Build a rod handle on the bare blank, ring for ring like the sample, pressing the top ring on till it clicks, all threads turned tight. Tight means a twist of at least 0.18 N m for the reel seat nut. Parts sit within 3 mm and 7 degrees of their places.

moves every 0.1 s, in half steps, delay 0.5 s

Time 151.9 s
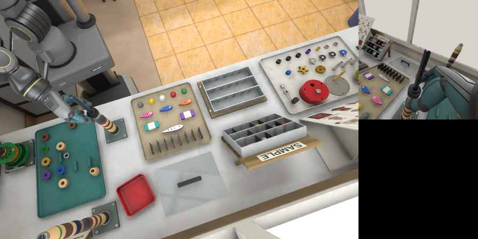C567 R427622303546586522543500410031t510507604i512566605m505536562e358550378

Rt501501500
hold
R498498498
R486496493
R471496485
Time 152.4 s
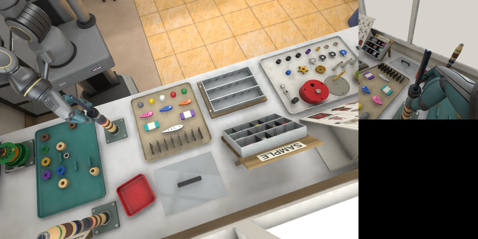C567 R427622303545586522543500410025t512513605i513565605m505536562e359550378

R454500474500504500500
R442508467500510500500
R435526458500522502500
R431542452500534500500
R426556447500542500500
R424564444500548500500
R419568441500550502500
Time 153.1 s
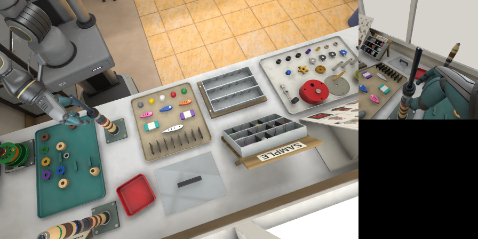C567 R422621300546586521543500410024t513514605i513565605m505536562e358550378

R419570439500550502500e569512468
R417572439500550502500e578518460
R417572439500552500500e583526455
R419570439498552500500
R419568441498552500500
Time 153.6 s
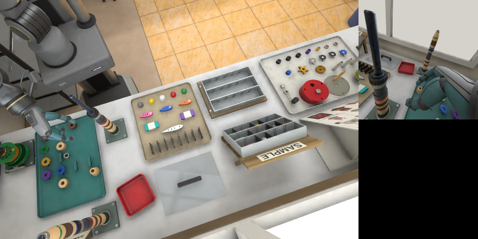C567 R409630291550586510521500402024t513514605i513565605m505536562e361550376

R421568440498550500500
R424566444498548500500
R435556452500540500500
R452542463500530500500
R471524477500518500500
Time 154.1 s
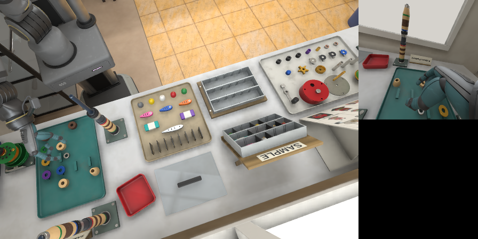C567 R394644279550586494487500401024t513514605i513565605m505536562e376554368

hold
hold
hold
hold
R505506497
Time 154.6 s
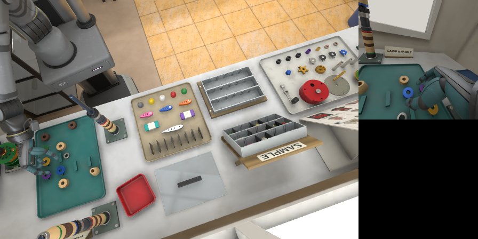C567 R381655269546586481461500408024t513514605i513565605m505536562e388563357

R513512493
R522522489
R526528489
R522530489
R513528493t500503500i500497500
R505520497t500505500i500495500
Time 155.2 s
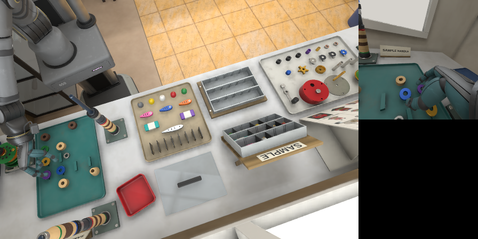C567 R380656268546586479458500409024t513514605i513565605m505536562e389565356

R502512498i500495500
Rt500505500i500495500
Rt500505500i500495500
Rt500505500i500495500
R498498500t500502499i500497499
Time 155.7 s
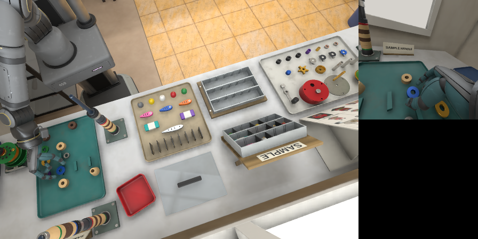C567 R384661266546586479458500409022t513515605i513563605m505536562e394569354

R498484500t500506498i501493498m500500499
R500466502t501510497i502490497m500500497
R507444505500496500500t501511498
R512432510500490500500t501511498i501490498m500500497
R522424518500476500500m500500497
R529422525500464500500
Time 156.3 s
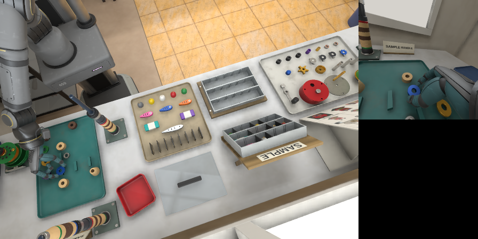C567 R384662266546586479458500409015t513520605i513558606m505536562e395570353

R538416529500454500500m500500497
R543412532500450500500
R546408536500448500500
R546408538500446500500m500500498
R546410538502446500500
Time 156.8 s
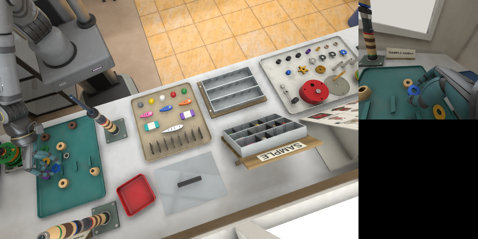C567 R386653267546586481462500407013t513521604i513558605m505536558e388563358

R548410537502446502500
R546410538502446502500m500501499
R548408537500446502500
R546408538500446500500
R549408539500446500500
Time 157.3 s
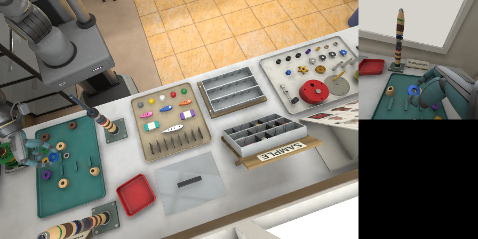C567 R394636274550586496493499400013t513521604i513558605m505536555e374554367

R549408539500446500500
R549410539502446500500
R548412537502446500500
R548416535502448500500
R543430532500448500500
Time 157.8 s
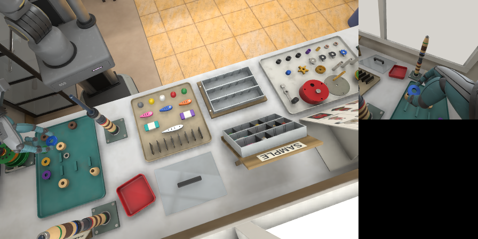C567 R403618282548587514529500404014t513521604i513558605m505537553e367551372

R541446531500452498500
R549460539500466498500
R561468549
R563480553
R554492546502498500500
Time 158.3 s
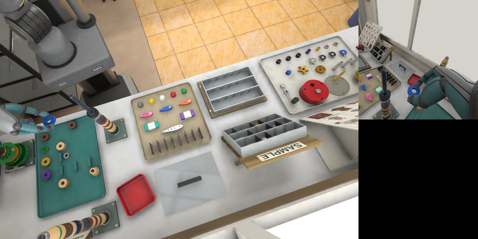C567 R412601290539587530561500420014t513521604i513558605m505537553e368551372

R537500531
hold
hold
hold
hold
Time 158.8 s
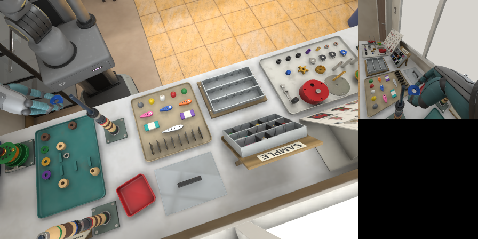C567 R422592298532587538576500435014t513521604i513558605m505537553e369552372

hold
R500506498
R499512496
R499518496
R497522496
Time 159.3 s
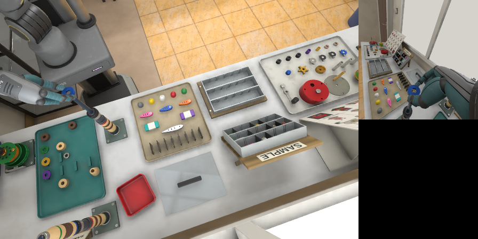C567 R427593302532587538576500435014t513521604i513558605m505537553e367551374

R498528498
R498538498
R500562498
R500586498e523504493
R500602498e531506490
R500602498e534508487
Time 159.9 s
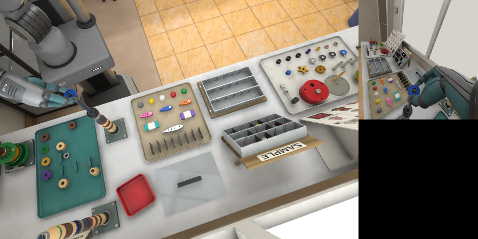C567 R427595302532586538576500435014t513521604i513558605m505537553e368551374

R498584498e528508488
R498562498
R500536500
R500520500t501508498i501492498
Rt500503500i500497500
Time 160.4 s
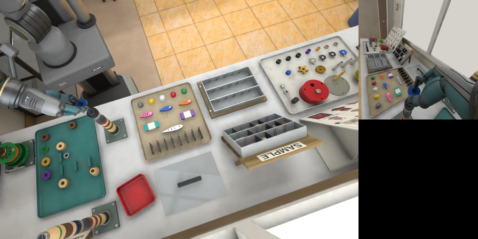C567 R427609302532586539576500436014t513521604i513557605m505537553e370552373

R500502498t500499500i500501500
R500500498t500499500i500501500
Rt500498500i500502500
Rt500498500i500502500
Rt500495500i500505500m500500501
